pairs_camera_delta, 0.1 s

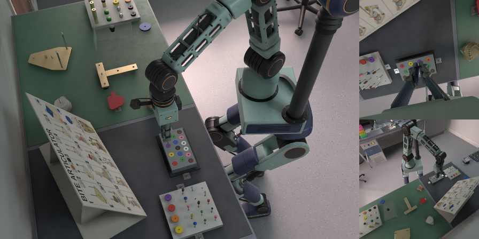R -44 50 1261, 1 59 80, -32 -76 57, 6. Base. Camera 1138, -1 -59 -80

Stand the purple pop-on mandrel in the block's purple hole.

position x=+0 y=+4 z=+5 grip=-6 | base forward=+0 left=+0 turn_left=+0.0
